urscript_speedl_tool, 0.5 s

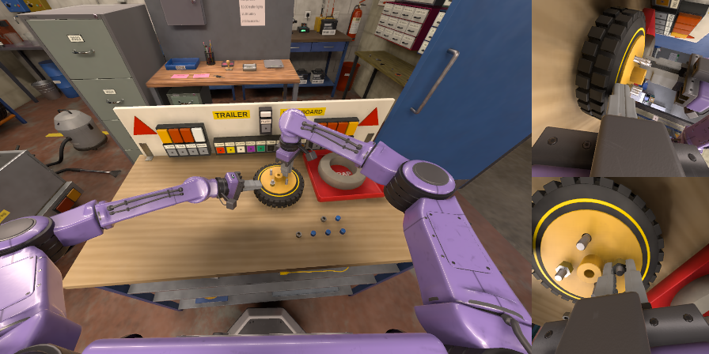R 79 493 473, 0 100 0, 57 0 82, 16. L -30 502 414, 85 36 39, 33 -93 15, 0. Base. Head -1 48. Camera 569, 0 74 67, 100 0 0

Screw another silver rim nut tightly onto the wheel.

speedl(in_tool([0.004, 0.010, 0.000, 0.00, 0.00, -1.47]), a=5) # right
rq_move(171) # right
speedl(in_tool([0.000, 0.000, 0.000, 0.00, 0.00, 0.00]), a=5) # left
rq_move(255) # left
set_base([0.000, 0.000, 0.000])
set_head([0.00, 0.00])
